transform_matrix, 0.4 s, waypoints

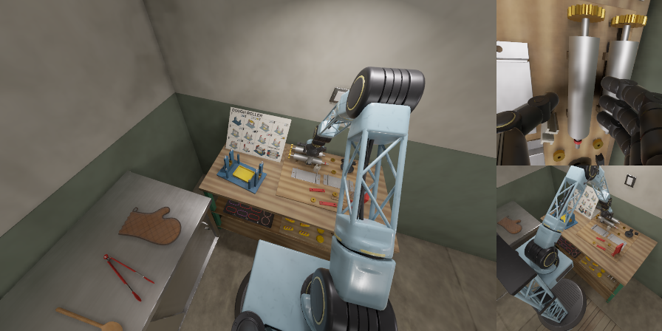R 832 61 945, 30 0 -96, 96 -2 30, 60, tips 0 -43 176, 30 40 178, 0 40 178, -30 40 178. Base. Head 17 52. Camera 13 249 1775, 59 17 -79, 29 -96 1
matrix: 0.016 0.955 0.296 0.832 1.000 -0.018 0.003 0.061 0.008 0.296 -0.955 0.945; gripper: 0.060; thumb: 0.000 -0.043 0.176; index: 0.030 0.040 0.178; middle: 0.000 0.040 0.178; ring: -0.030 0.040 0.178
base: 0.000 0.000 0.000
head: 0.289 0.901

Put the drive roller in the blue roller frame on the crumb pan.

matrix: 0.008 0.952 0.305 0.845 1.000 -0.010 0.007 0.061 0.009 0.305 -0.952 0.903; index: 0.030 0.041 0.178; middle: 0.000 0.040 0.177; ring: -0.030 0.041 0.178
head: 0.287 0.901
